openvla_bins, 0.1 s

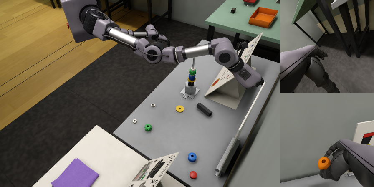R 516 -55 932, 60 24 76, 46 68 -57, 24, tips 15 17 124, 22 67 126, 5 44 63, -12 43 56, -28 40 51. L 203 -408 1856, 8 68 73, -93 32 -19, 96, tips 15 12 123, 26 -105 124, 5 -106 125, -16 -106 122, -40 -102 103. Base. Camera 1705, -8 -68 -73

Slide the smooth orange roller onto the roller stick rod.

119 121 133 126 114 113 23 128 128 128 128 128 128 128 128 128 128 128 128 128 128 128 128 128 128 128 128 128 255 128 128 128 128 128 128 128 128 128 128 128 128 128 128 128 128 128 128
